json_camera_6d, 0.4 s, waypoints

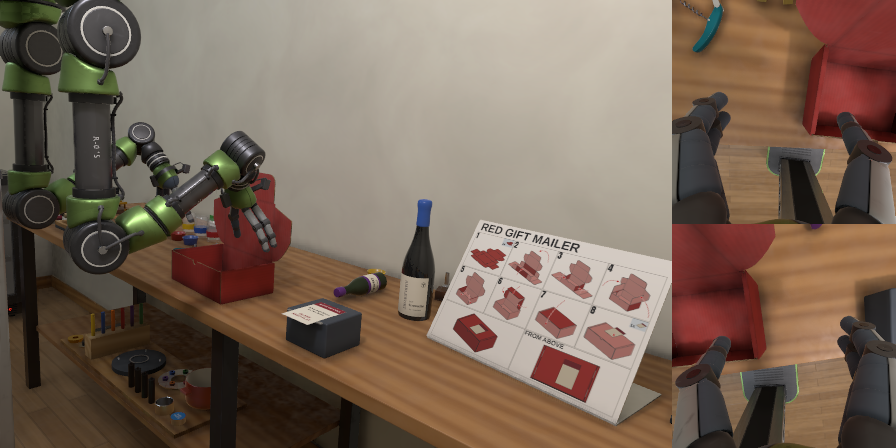R -203 33 1266, 20 89 41, 68 18 -71, 122, tips 0 -70 146, 12 68 147, -12 69 147. L -466 -31 1531, 18 89 41, 72 17 -68, 121, tips 0 70 146, 12 -68 147, -12 -69 147. Base. Camera 463, 7 -98 -19
{"right": {"position": [-0.203, 0.033, 1.266], "rotation": [0.709, -0.425, 0.563, 0.676, 0.180, -0.715], "gripper": 0.122, "thumb": [0.000, -0.070, 0.146], "index": [0.012, 0.068, 0.147], "middle": [-0.012, 0.069, 0.147]}, "left": {"position": [-0.466, -0.031, 1.531], "rotation": [0.677, -0.415, 0.608, 0.715, 0.174, -0.677], "gripper": 0.121, "thumb": [0.000, 0.070, 0.146], "index": [0.012, -0.068, 0.147], "middle": [-0.012, -0.069, 0.147]}, "base": [0.000, 0.000, 0.000]}

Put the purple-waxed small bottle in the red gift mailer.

{"right": {"position": [-0.082, 0.041, 1.235], "rotation": [0.748, -0.544, 0.380, 0.543, 0.173, -0.822], "gripper": 0.086, "thumb": [0.000, -0.052, 0.146], "index": [0.012, 0.048, 0.147], "middle": [-0.012, 0.051, 0.147]}, "left": {"position": [-0.517, -0.033, 1.648], "rotation": [0.417, -0.422, 0.805, 0.906, 0.130, -0.402], "gripper": 0.085, "thumb": [0.000, 0.052, 0.146], "index": [0.012, -0.048, 0.147], "middle": [-0.012, -0.049, 0.147]}, "base": [0.000, 0.000, -0.001]}
